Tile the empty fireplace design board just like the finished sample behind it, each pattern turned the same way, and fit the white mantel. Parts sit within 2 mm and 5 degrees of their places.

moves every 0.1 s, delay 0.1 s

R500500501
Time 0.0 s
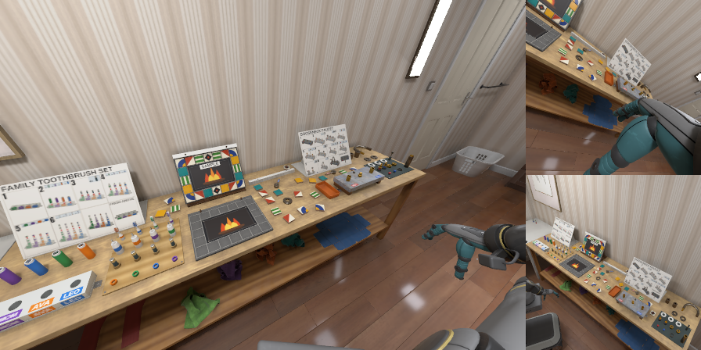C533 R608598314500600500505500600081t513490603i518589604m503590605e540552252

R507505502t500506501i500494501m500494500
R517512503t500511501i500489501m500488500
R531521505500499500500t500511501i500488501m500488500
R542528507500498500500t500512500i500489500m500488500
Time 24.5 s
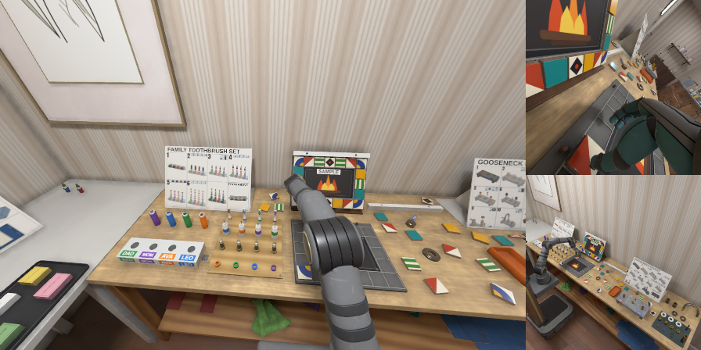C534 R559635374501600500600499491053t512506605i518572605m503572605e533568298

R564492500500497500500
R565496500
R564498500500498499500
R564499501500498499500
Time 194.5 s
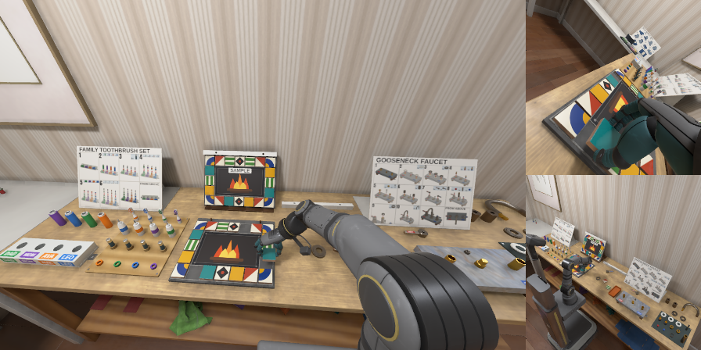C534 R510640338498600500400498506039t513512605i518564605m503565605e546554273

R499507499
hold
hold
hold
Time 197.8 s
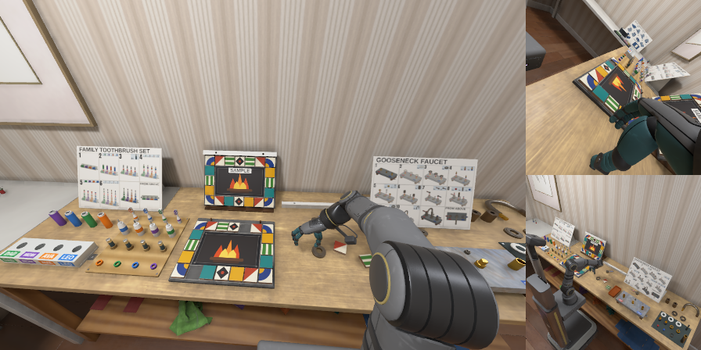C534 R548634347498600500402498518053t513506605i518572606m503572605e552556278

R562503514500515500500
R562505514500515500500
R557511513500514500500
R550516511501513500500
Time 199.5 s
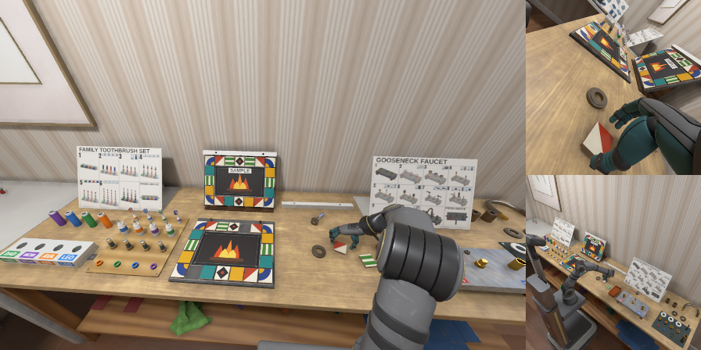C534 R580647354498600501410498544053t513506605i518572606m503572605e563564290

R500512500i500501500m500499500
R500508500t500506500i500496500m500495500
R500505500t500510500i500490500
Rm500495500
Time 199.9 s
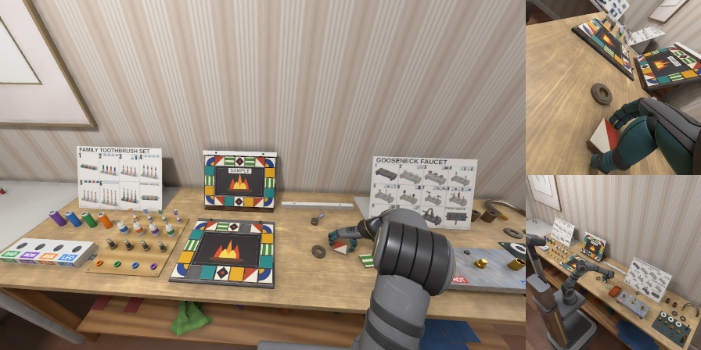C534 R579646355498600501410498544045t513510605i518569606m503568605e562560294

Rt500504500i500496500m500495500
Ri500498500m500499500
Rt501509498i499493498m500498499
Rt501517497i499489498m500496499
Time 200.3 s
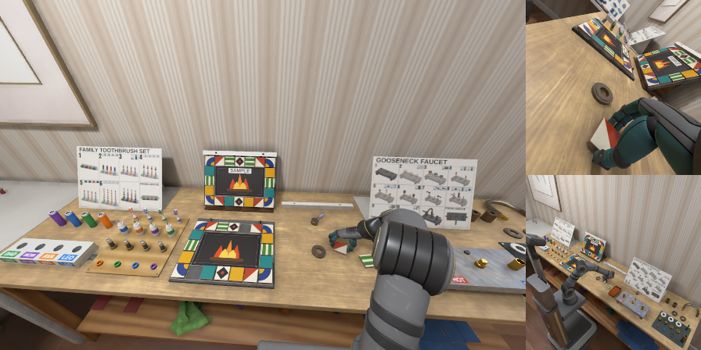C534 R579646355498600501410498544041t513512605i518565606m503566605e562560294

Rt501518497i499488498m500495499
R500491501t501519497i500487498m500493499
R499478501
R490465504500501500500
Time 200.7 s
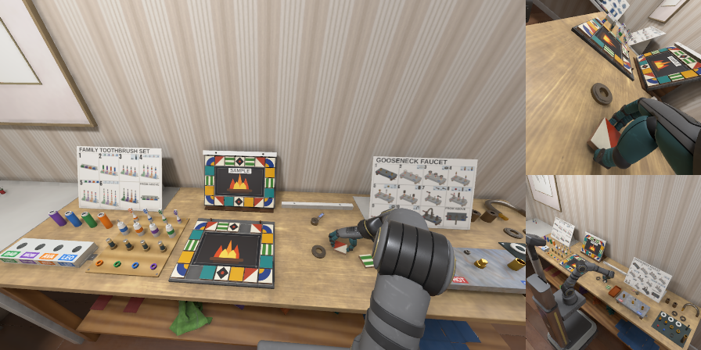C534 R579645356498600501410498544039t512514605i518565605m503566605e562560294

R476459508499503500500
R459464514499507500500
R447474518500511500500
R440485521500514500500t502517497i499488498m501494499
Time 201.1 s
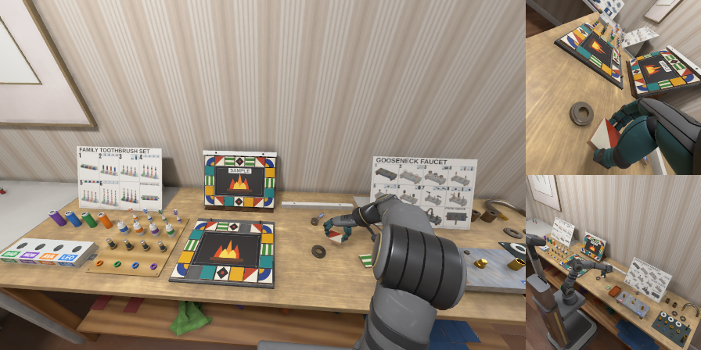C534 R567631360499600500414499550039t512513605i518565605m503565605e556554287

R437492522500516501500
R437496522500516501500
R436498521501516500500
R436499521501516500500
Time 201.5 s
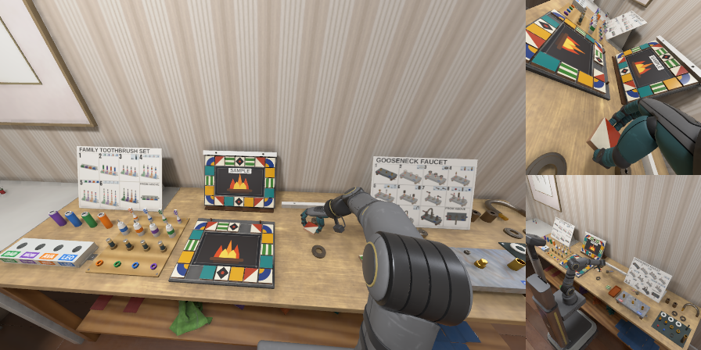C534 R544629367499600500425499566039t513513605i517565605m504565605e549552282

R436500520500517500500
R436500518500517501500
R434499513500516500500
R434499505501516500500
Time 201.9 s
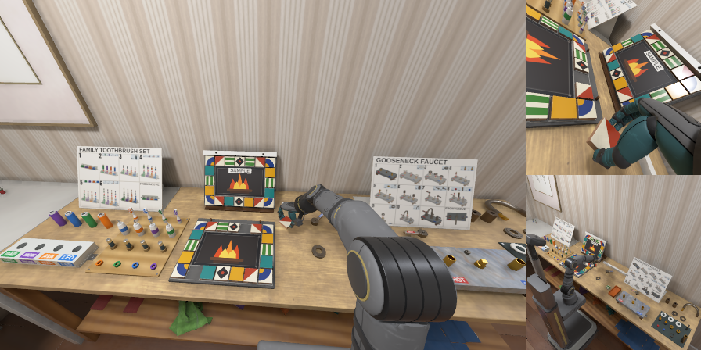C534 R522629373499600500440499580039t513513605i517565605m504565605e544552282

R433499497501516500500t500517497i500489498m500495499
R435499489501517501500
R436499481500517501500
R440499473500517501500
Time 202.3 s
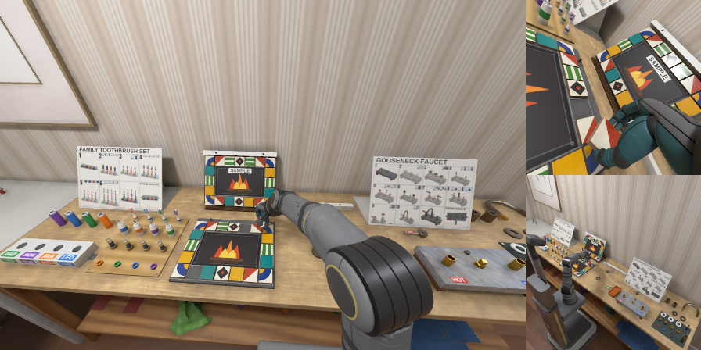C534 R501629371500600501454499589039t512513605i518565605m504565605e538552280

R442499466500517501500
R445499461501517501500
R447499458501517500500e477502477
R448499457500516500500e475504479
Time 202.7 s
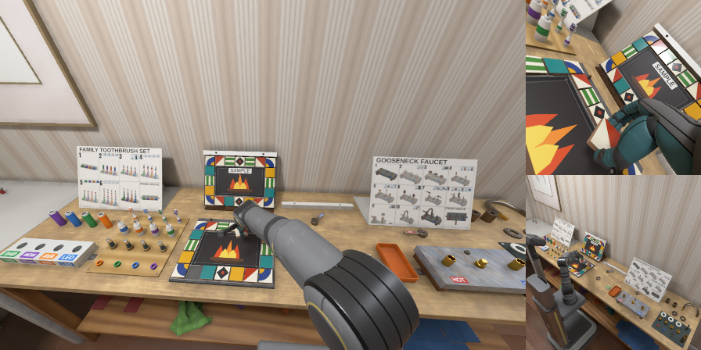C534 R479629357500600501476499597039t512513605i518565605m504565605e528552272

R447499457500516500500
R447500457500516501500
R448503457500516500500
R452508459500514500500
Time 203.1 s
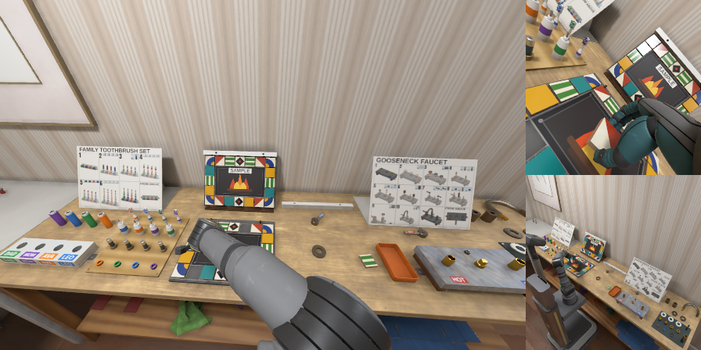C533 R461630342500600502495498600039t512513605i518565605m504565605e519554266

R456514463500511500500
R467520471500507501500t502516497
R479523482
R491519492
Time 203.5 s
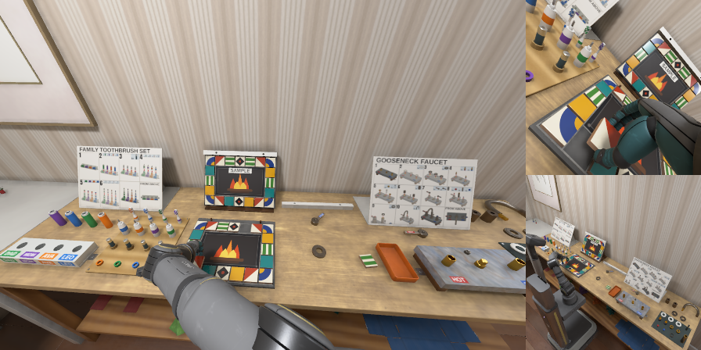C533 R448636331500600502506498600039t513513605i518565605m504565605e509560262

R497510497
R500504499499500500500
hold
R501499501
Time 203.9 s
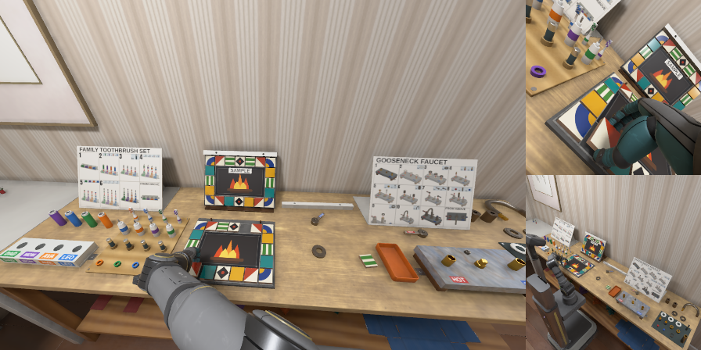C533 R447639330500600501506499600039t513513605i518565605m504565605e508561262

hold
R501501502
R501505502500501499500
R501509502
R501510502
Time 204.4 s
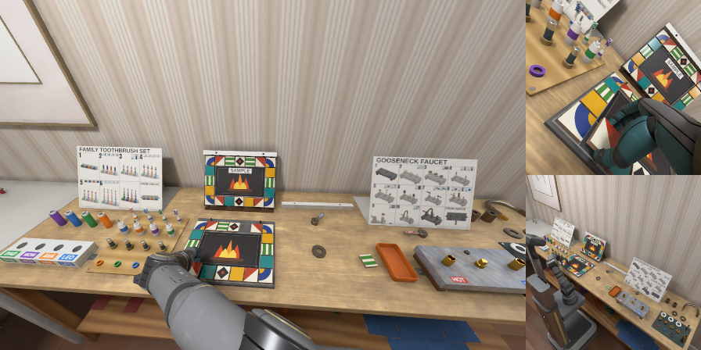C533 R447640331501600501506499600039t513513605i518565605m504565605e506562262

R501509501
R501506501
R501504500
hold
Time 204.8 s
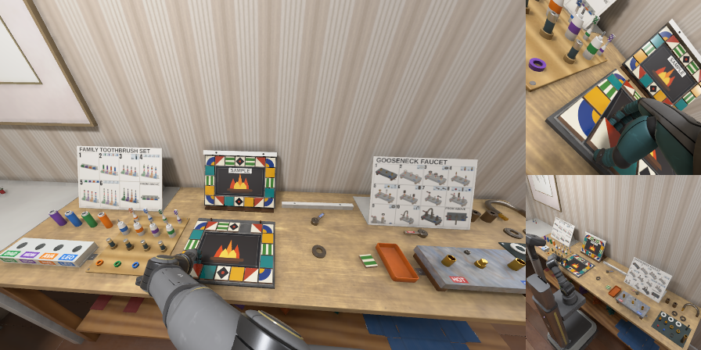C533 R447643331501600501507499600039t513513605i518565605m504565605e505563263

R501502500t501508499i500495499m500497499
Rt500499500i500501500m500501500
R501501501
Rt500499500i500502500m500502500
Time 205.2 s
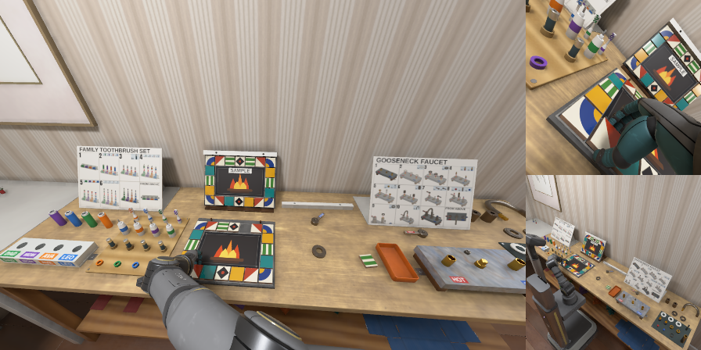C533 R447644331501600501507499600042t513512605i518566605m504566605e505563263

Rt500498500i500502500m500502500
Rt500497500i500503500m500504500
Rt500494500i500505500m500505500
Rt500496500
